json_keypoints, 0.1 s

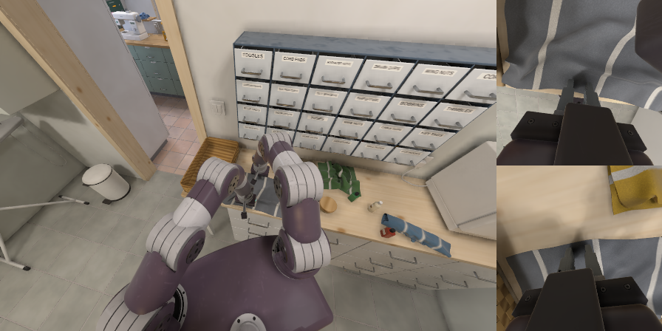R 514 -286 16, 18 -13 -98, -57 -83 1, 23. L 377 -152 15, 14 -9 -99, -56 -83 0, 22. Base. Head -20 52. Camera 15 -28 831, 58 -21 -78, -34 -94 0
{"right": {"points": [493.2, -270.5, 133.0, 526.7, -268.3, 15.7, 502.2, -304.1, 16.1]}, "left": {"points": [360.4, -141.0, 133.8, 364.7, -169.9, 15.5, 388.5, -134.8, 15.4]}, "base": [0.0, 0.0, 0.000], "head": [-0.351, 0.899]}

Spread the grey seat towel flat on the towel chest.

{"right": {"points": [493.0, -269.4, 130.9, 527.0, -266.8, 13.8, 502.5, -302.8, 14.0]}, "left": {"points": [358.5, -139.6, 131.1, 362.9, -168.7, 12.8, 386.7, -133.6, 12.7]}}
